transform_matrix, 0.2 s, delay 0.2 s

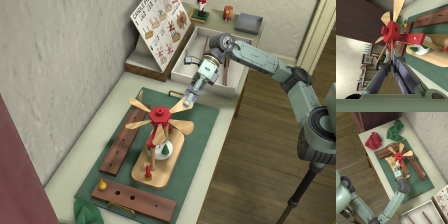R 643 -126 1037, 43 81 -40, 15 -50 -85, 2. Base. Camera 661 703 1910, 4 -66 -75, -100 -8 3
matrix: 0.893 0.150 0.425 0.643 -0.302 -0.501 0.811 -0.126 0.335 -0.852 -0.402 1.037; gripper: 0.002
base: 0.000 0.000 0.000

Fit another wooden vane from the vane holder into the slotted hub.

matrix: 0.753 -0.004 0.658 0.629 -0.563 -0.520 0.642 -0.098 0.340 -0.854 -0.393 1.037; gripper: 0.000
